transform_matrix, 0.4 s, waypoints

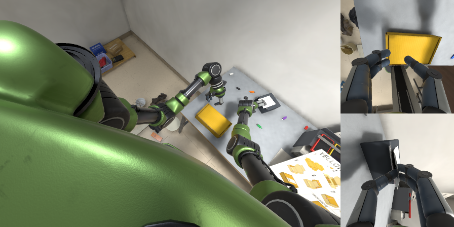R 756 -359 908, 74 -65 -18, 14 -11 98, 0, tips 0 -5 143, 12 6 146, -12 6 146. L 538 -34 998, -4 -13 -99, -30 -94 14, 30, tips 0 24 145, 12 -23 146, -12 -23 147. Base. Head 30 69. Camera 86 26 1713, 31 18 -93, 50 -86 0
right matrix: 0.664 0.136 0.736 0.756 0.748 -0.114 -0.654 -0.359 -0.006 0.984 -0.177 0.908; gripper: 0.000; thumb: 0.000 -0.005 0.143; index: 0.012 0.006 0.146; middle: -0.012 0.006 0.146
left matrix: 0.953 -0.300 -0.043 0.538 -0.304 -0.944 -0.130 -0.034 -0.002 0.137 -0.991 0.998; gripper: 0.030; thumb: 0.000 0.024 0.145; index: 0.012 -0.023 0.146; middle: -0.012 -0.023 0.147
base: 0.000 0.000 0.000
head: 0.526 1.199

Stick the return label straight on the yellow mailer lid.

right matrix: 0.643 0.139 0.753 0.730 0.766 -0.111 -0.634 -0.335 -0.005 0.984 -0.178 0.967; thumb: 0.000 0.011 0.135; index: 0.012 -0.009 0.138; middle: -0.012 -0.012 0.137
left matrix: 0.953 -0.301 -0.042 0.536 -0.304 -0.944 -0.130 -0.033 -0.001 0.137 -0.991 0.998; middle: -0.012 -0.023 0.146
base: 0.000 0.000 0.001
head: 0.525 1.198
